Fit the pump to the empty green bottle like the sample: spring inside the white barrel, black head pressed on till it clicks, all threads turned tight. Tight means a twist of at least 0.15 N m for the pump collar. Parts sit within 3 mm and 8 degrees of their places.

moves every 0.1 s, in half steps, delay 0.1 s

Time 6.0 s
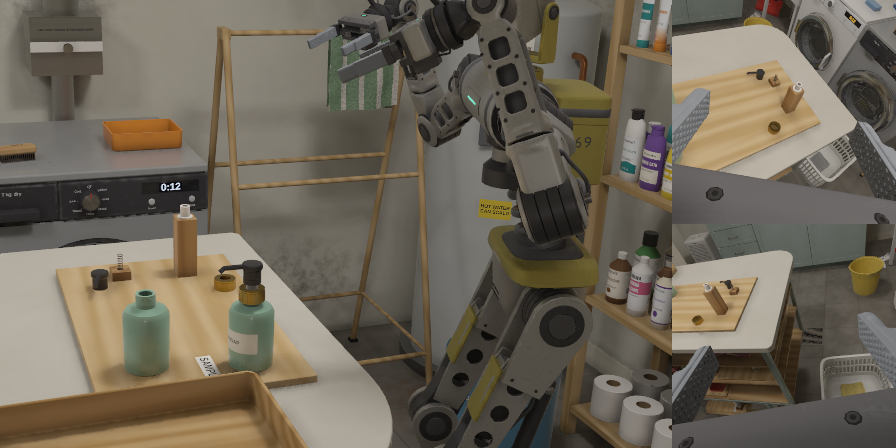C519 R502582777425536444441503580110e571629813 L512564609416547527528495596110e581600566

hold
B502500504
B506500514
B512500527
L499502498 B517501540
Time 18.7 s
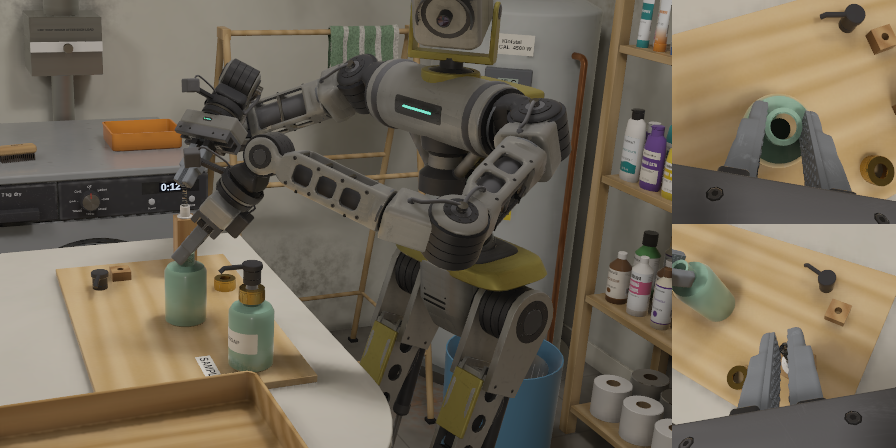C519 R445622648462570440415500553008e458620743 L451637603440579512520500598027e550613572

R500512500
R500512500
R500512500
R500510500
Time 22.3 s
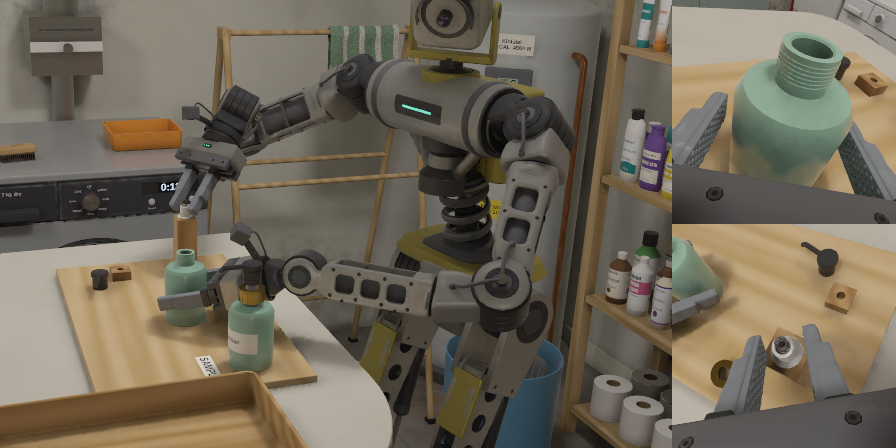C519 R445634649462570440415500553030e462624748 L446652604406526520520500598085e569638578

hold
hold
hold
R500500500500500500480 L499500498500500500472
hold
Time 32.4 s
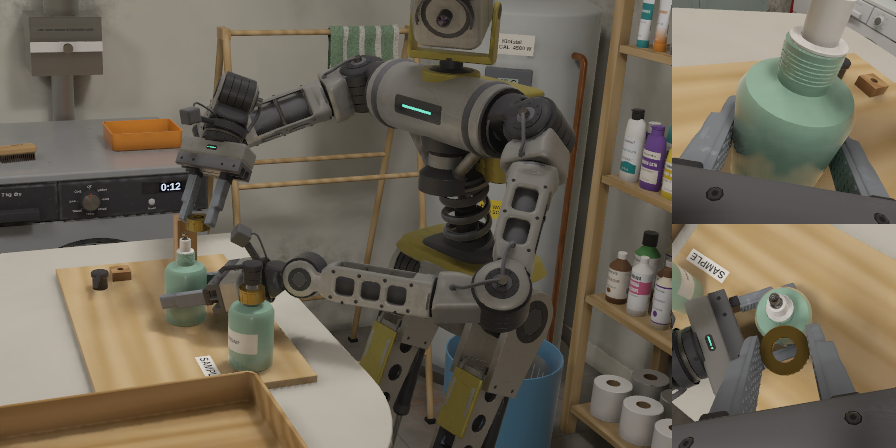C519 R455625609479582447407500537035e454613701 L446653604405526520520500598063e569638579

R490514467498476501500
R495536487498486501500
R499542498
R499536503
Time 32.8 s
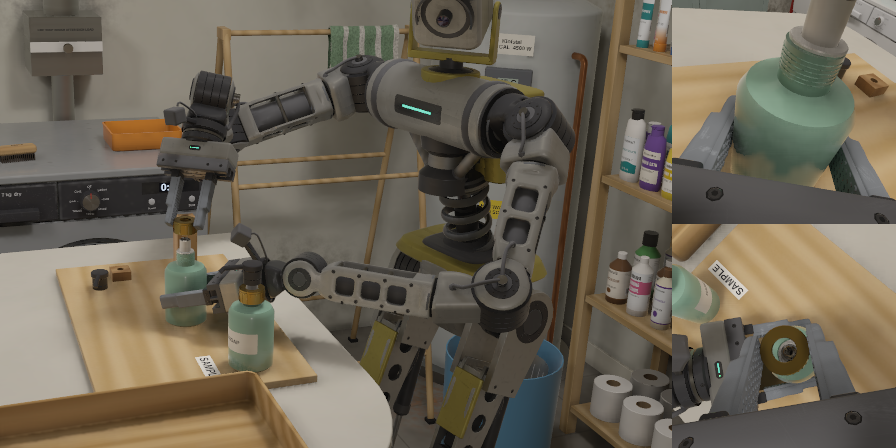C519 R452626600488581443402500522035e455612697 L446653604405526520520500598063e569638579

R501522502
hold
R500502500
hold
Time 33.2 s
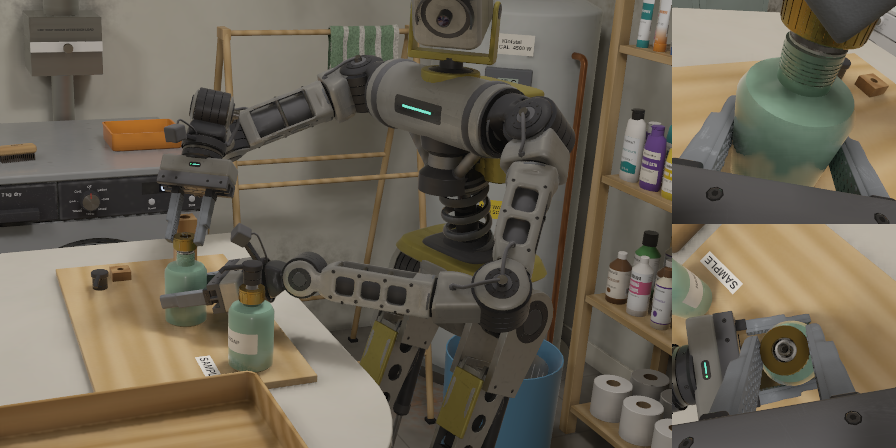C519 R452631601487581443402500522035e456615698 L446653604405526520520500598063e569638579

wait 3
R500502500
R500506500
R500506500
R500504500
hold
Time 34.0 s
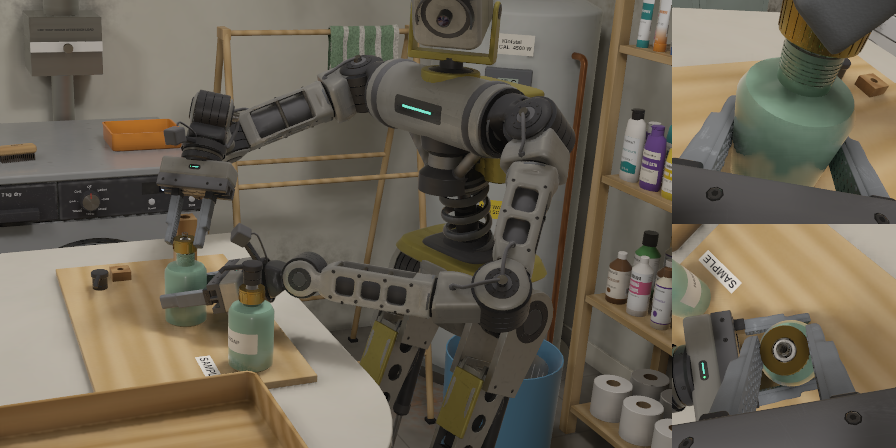C519 R452632601487581443402500522035e456615698 L446653604405526520520500598063e569638579

hold
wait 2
R502502499
R501504497
R501504497
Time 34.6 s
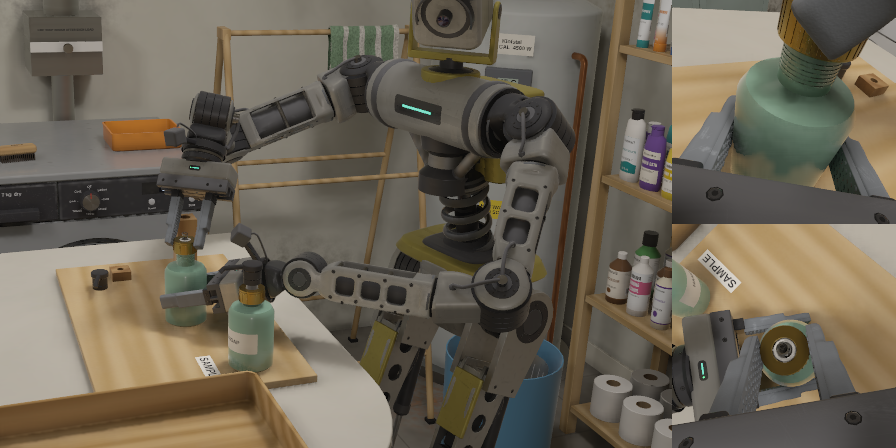C519 R452632601487581443402500522035e456616698 L446653604405526520520500598063e569638579

hold
R501502502
hold
R499500503
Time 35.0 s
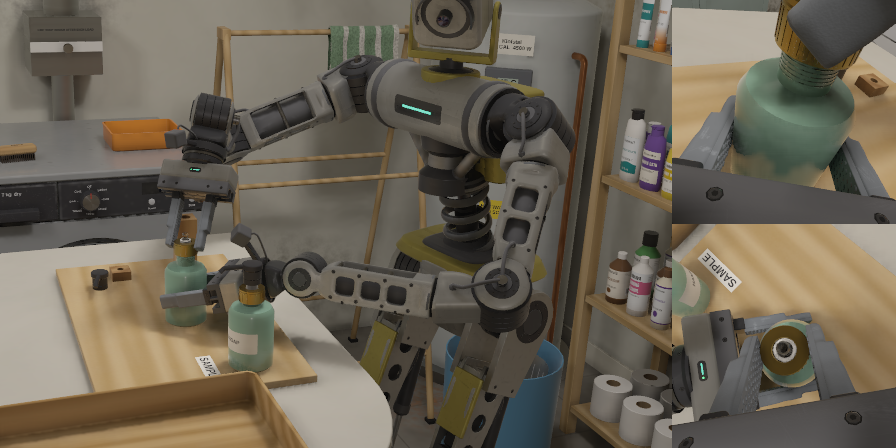C519 R452633601487581443402500522035e456616698 L446653604405526520520500598063e569638579

R498498501
hold
R499500498
hold
R500502500
R500504500
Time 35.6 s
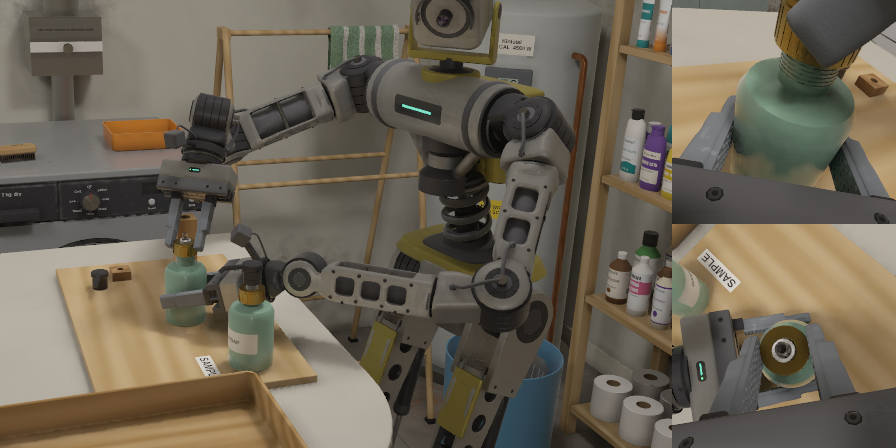C519 R452633600487581443402500522035e456616698 L446653604405526520520500598063e569638579

R500506500
R500506500
hold
hold
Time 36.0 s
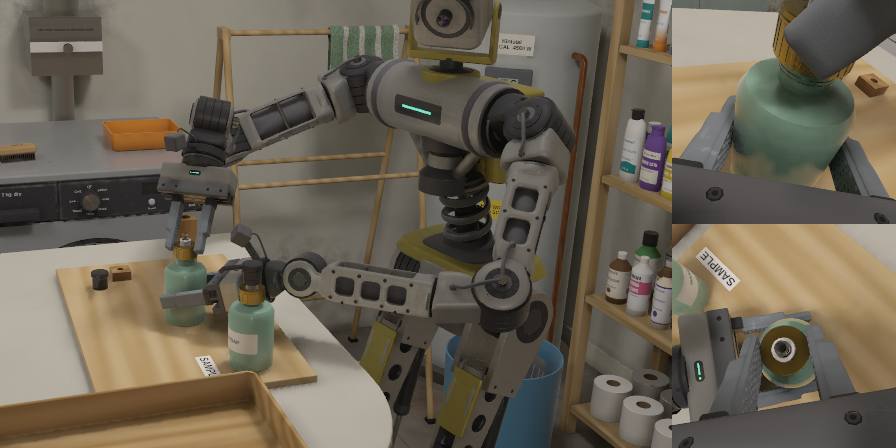C519 R452634601488581443402500522035e456616699 L446653604405526520520500598063e569638579

hold
R500500500500500500529
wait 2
R500500500
R500500500506492504500
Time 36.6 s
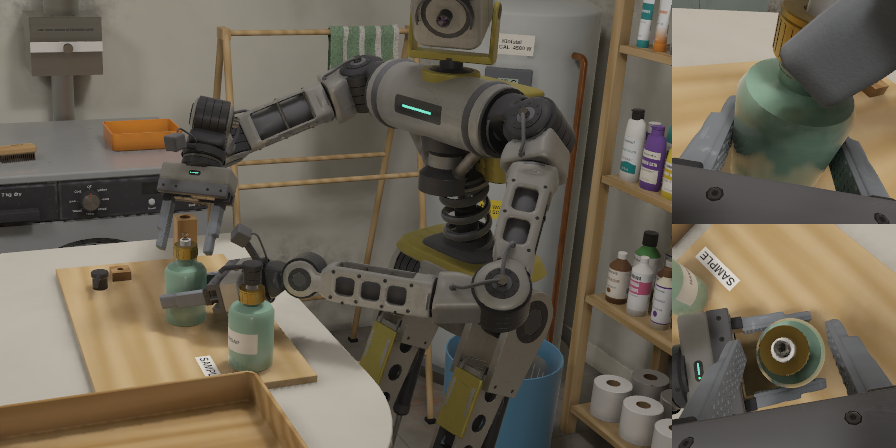C519 R452634601488581443402500522064e456616699 L446653604405525520520500598063e569638579

R501502502515478512500
R503502501525458521500
R501502502532434531500
R499502504538418533500
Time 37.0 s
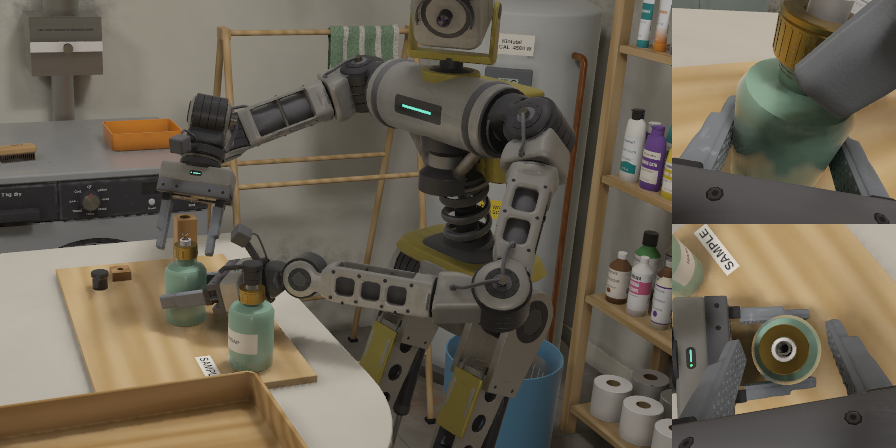C519 R452635601489586450401490504064e456612696 L446653604405525520520500598063e569638579

R501502504540410532500
R501500504537404527500
R501500504535402521500
R499502504534400517500
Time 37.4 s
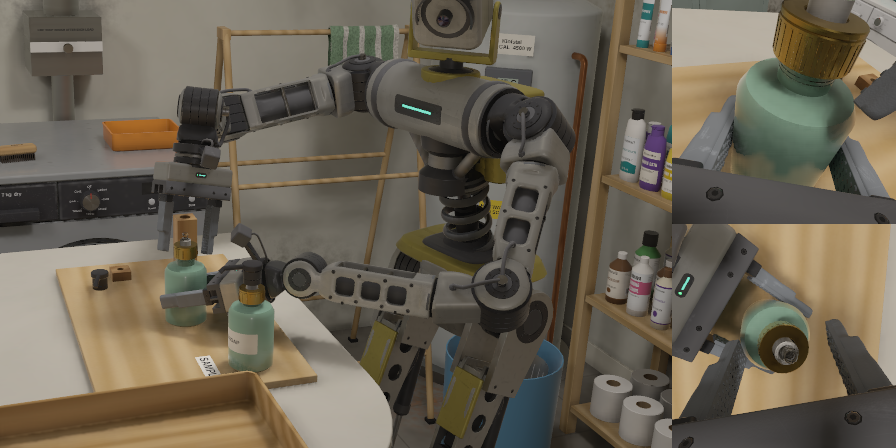C519 R453635601494596471425477438064e457601687 L446653604405525520520500598063e569638579

R501502504534398511500
R501500504530398506500
R501500502522398503500
R499500503513398502500
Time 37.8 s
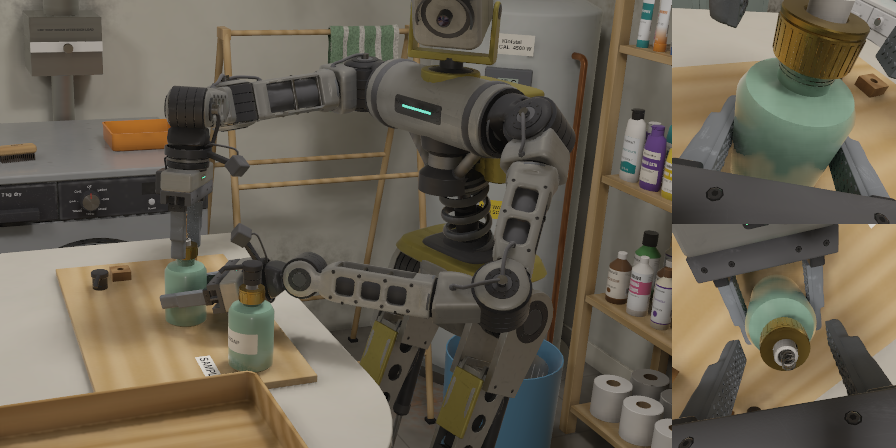C519 R453635602499600494492494400064e463593676 L446653604405525520520500598063e569638579

R501502502506398500500e510498488
R500500500502400499500
R499500498500402500500
R499500498498416501500
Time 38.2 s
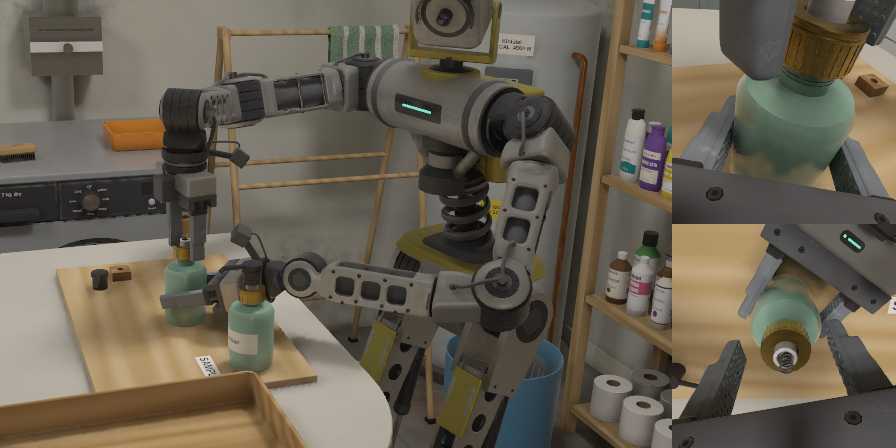C519 R453635603501600500564500423064e465591673 L446653604405525520520500598063e569638579

R500500500498438501500
R500500500500464500500
R500500500500486500500
hold
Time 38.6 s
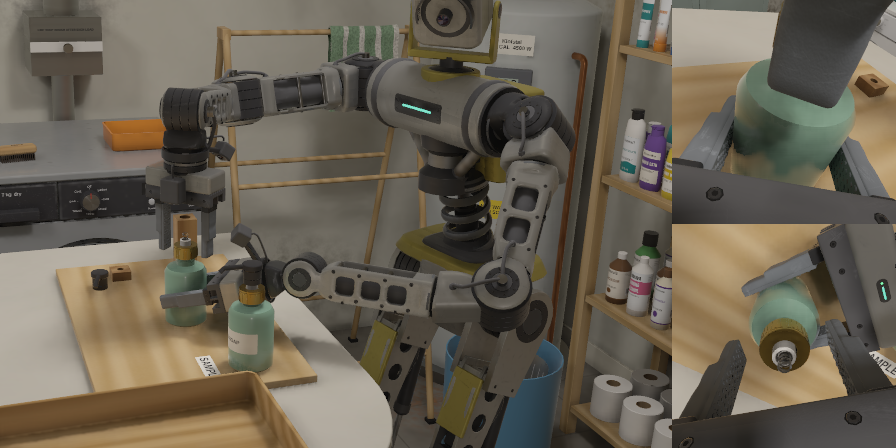C519 R453635602500600500592500461064e465591673 L446653604405525520520500598063e569638579

hold
hold
R500500500500500500467
hold
hold
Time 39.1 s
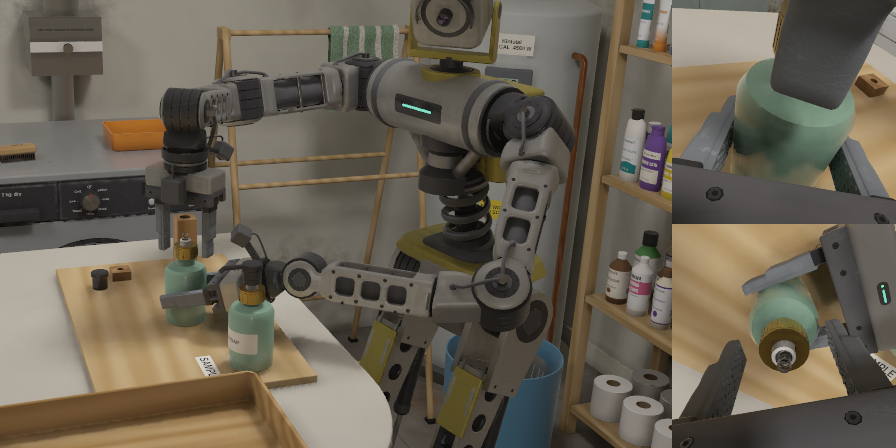C519 R453635602500600500593500463055e465591673 L446653604405525520520500598063e569638579

hold
R500500500500526500500
R500502500500574500494
R500502500500608500500
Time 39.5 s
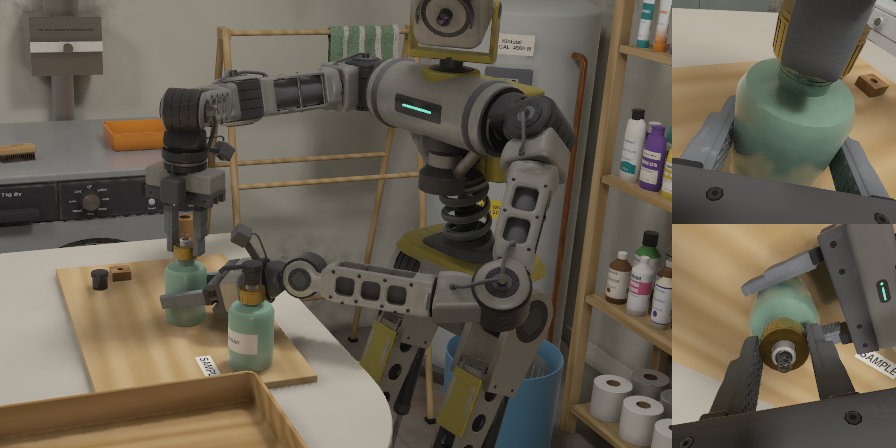C519 R453635602500600500590500456035e465591673 L446653604405525520520500598063e569638579

R500502500502616499500
R500502500502618499500
R500502500500618500500e502514495
R499502498500618500500
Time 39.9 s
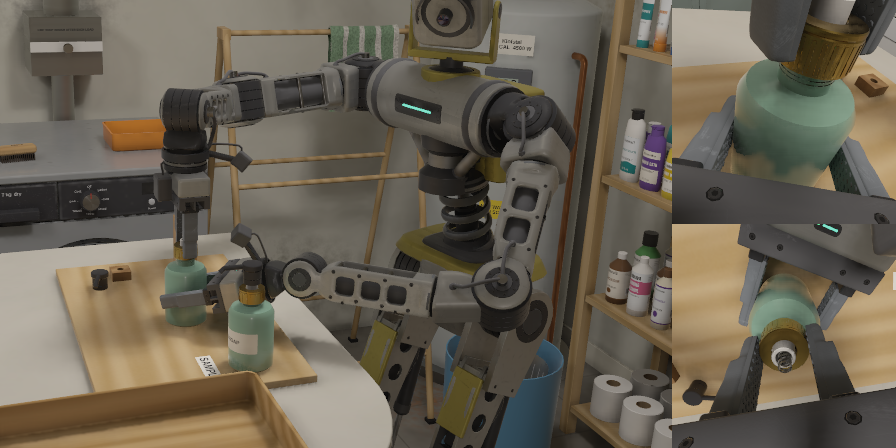C519 R453635602500600500526500403035e466591672 L446653604405525520520500598063e569638579

R499502498500618500500
R499502498500618500500
R499502498500618500500
R497502499500618500500
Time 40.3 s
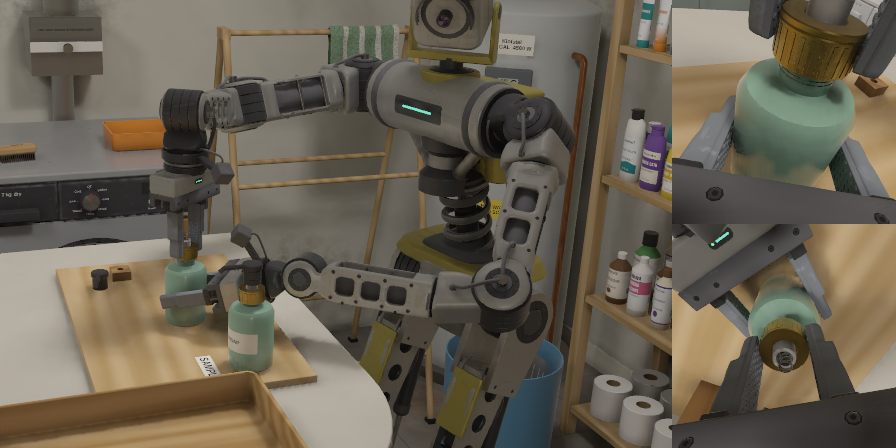C519 R453635602500600500441500419035e466593672 L446653604405525520520500598063e569638578

R497502499500618500500
R498502501500620500500
R498502501500620500500
R498502501500618500500
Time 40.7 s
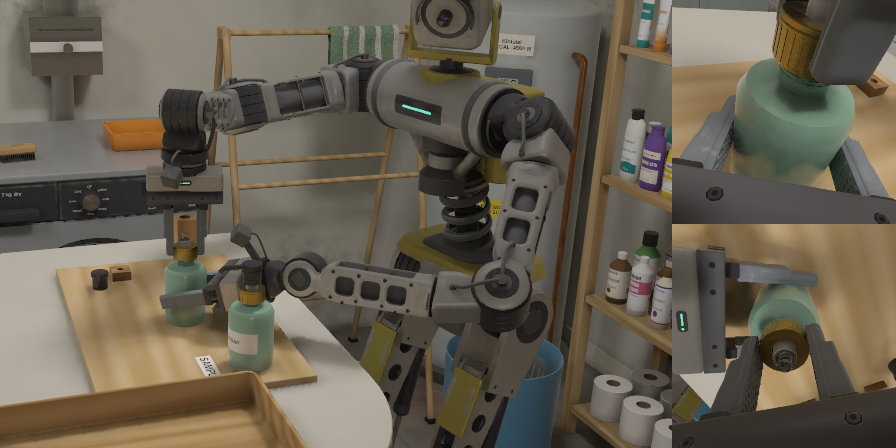C519 R453636602500600500400500496035e466594672 L446653604405526520520500598063e569638578

R498502501500618500500
R498502501500618500500e504514494
R498502501500618500500
R498502501500618500500
